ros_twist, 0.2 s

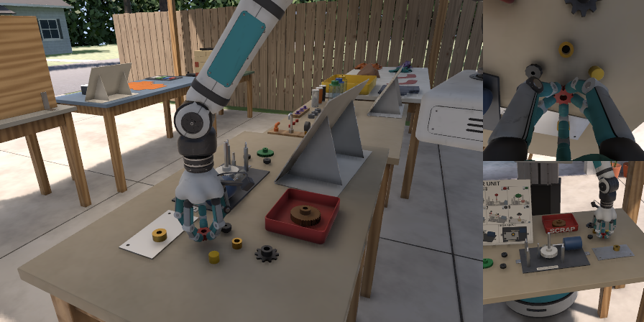R 510 372 33, 0 0 -100, 38 93 0, 25, tips 0 -20 145, 18 -6 145, 12 16 146, -12 18 146, -20 -6 146. Camera 44 775 438, 61 -70 -37, -76 -65 -3

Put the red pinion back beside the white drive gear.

twist: {linear: {x: 0.050, y: -0.078, z: 0.123}, angular: {x: 0.00, y: 0.00, z: 0.00}}
gripper: {position: 0.010}
thumb: {thumb_x: 0.000, thumb_y: 0.000, thumb_z: 0.000}
index: {index_x: 0.000, index_y: 0.000, index_z: 0.000}
middle: {middle_x: 0.000, middle_y: 0.000, middle_z: 0.000}
ring: {ring_x: 0.000, ring_y: 0.000, ring_z: 0.000}
little: {little_x: 0.005, little_y: 0.001, little_z: -0.002}
